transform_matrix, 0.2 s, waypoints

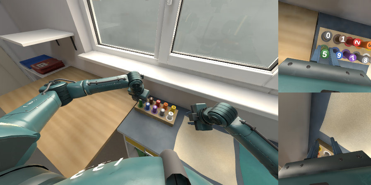R 470 -159 848, 48 15 -86, -82 -28 -50, 38. L 524 119 853, 32 -8 -94, -26 -97 0, 25. Base. Head 15 42. Camera 110 22 1301, 72 19 -67, 26 -97 0
right matrix: 0.318 -0.819 0.478 0.470 -0.948 -0.279 0.154 -0.159 0.007 -0.502 -0.865 0.848; gripper: 0.038
left matrix: 0.911 -0.260 0.321 0.524 -0.246 -0.966 -0.084 0.119 0.332 -0.002 -0.943 0.853; gripper: 0.025
base: 0.000 0.000 0.000
head: 0.262 0.732

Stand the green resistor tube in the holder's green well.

left matrix: 0.911 -0.260 0.320 0.524 -0.246 -0.966 -0.085 0.119 0.331 -0.001 -0.943 0.847; gripper: 0.020
